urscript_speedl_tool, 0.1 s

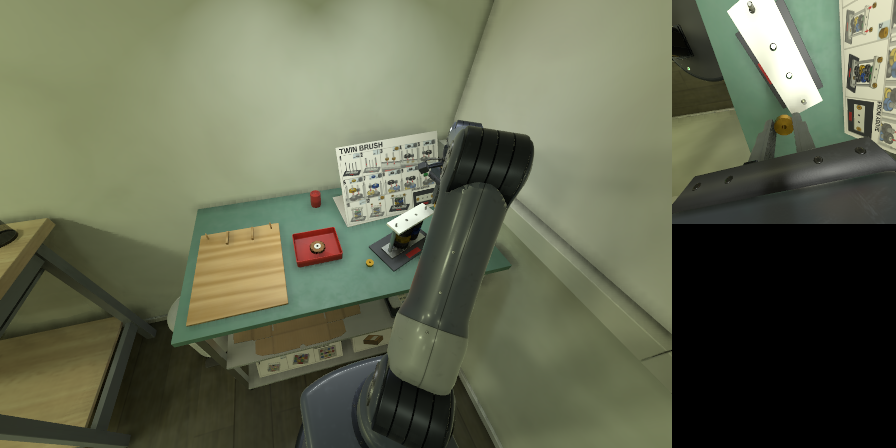R 322 526 596, 0 100 0, -36 0 93, 25. Base. Head -16 46. Camera 1543, 0 72 69, 100 0 0

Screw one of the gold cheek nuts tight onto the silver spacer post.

speedl(in_tool([0.000, 0.088, -0.006, 0.04, 0.03, -1.46]), a=5)
rq_move(218)
set_base([0.000, 0.000, 0.00])
set_head([0.00, 0.00])
